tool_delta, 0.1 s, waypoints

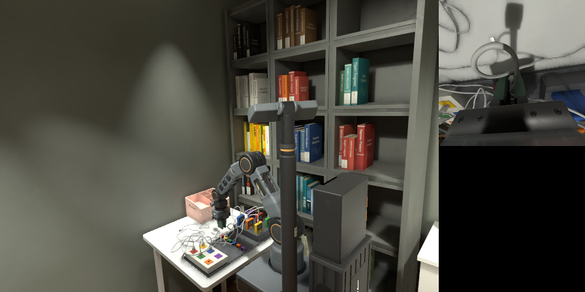R -30 700 1310, 0 100 0, 75 0 66, 10. Base. Camera 762, -1 18 98, 100 6 0

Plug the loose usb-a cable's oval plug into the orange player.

R500500497500500500491 B500500500
